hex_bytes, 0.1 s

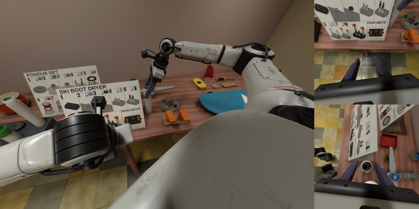R -62 375 475, -42 91 -4, -10 0 100, 65. L -146 378 176, -16 91 39, 93 0 37, 54. Base. Head -42 45. Camera 550, 0 71 71, 100 0 0

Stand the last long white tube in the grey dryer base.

7D580285D8008008007E0800800800800800800944800800800800800
